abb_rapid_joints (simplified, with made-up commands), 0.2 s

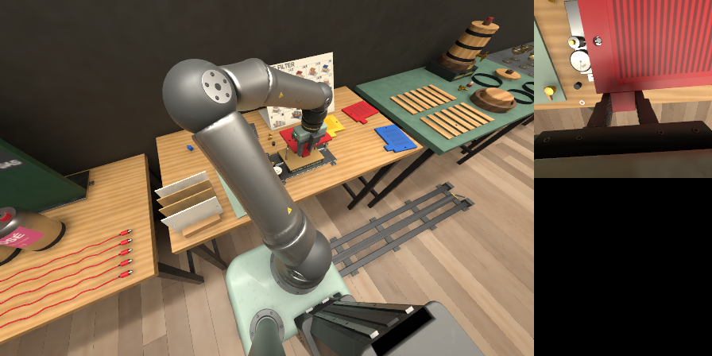R joints -36 39 -87 123 44 63 104, 367 -205 160, 0 0 -100, 2 -100 0, 33. Torso joints 496. Base. Camera -3 121 675, 51 -23 -83, -41 -91 0
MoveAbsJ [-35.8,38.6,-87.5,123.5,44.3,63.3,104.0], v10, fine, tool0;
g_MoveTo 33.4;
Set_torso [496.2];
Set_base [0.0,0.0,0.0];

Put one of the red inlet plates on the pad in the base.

MoveAbsJ [-36.4,39.0,-86.9,125.0,45.8,61.6,104.5], v60, fine, tool0;
g_MoveTo 21.9;
Set_base [0.0,0.1,0.0];
